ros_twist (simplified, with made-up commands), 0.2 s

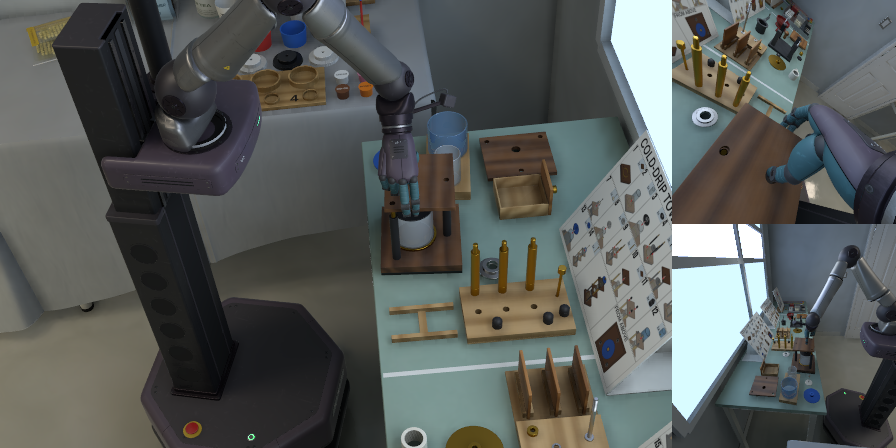R 479 4 187, 4 2 -100, 16 -99 -1, 63, tips 15 6 124, 24 84 125, 6 84 125, -10 43 56, -22 42 51. Base. Camera 726 -1293 1490, -21 66 -72, 97 20 -10

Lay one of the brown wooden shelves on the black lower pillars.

twist: {linear: {x: 0.000, y: 0.000, z: -0.007}, angular: {x: 0.00, y: 0.00, z: 0.00}}
gripper: {position: 0.048}
thumb: {thumb_x: 0.000, thumb_y: 0.000, thumb_z: 0.000}
index: {index_x: 0.000, index_y: 0.000, index_z: 0.000}
middle: {middle_x: 0.000, middle_y: 0.000, middle_z: 0.000}
ring: {ring_x: 0.000, ring_y: 0.000, ring_z: 0.000}
little: {little_x: 0.000, little_y: 0.000, little_z: 0.000}
cmd_vel: {linear: {x: 0.000, y: 0.000}, angular: {z: 0.00}}
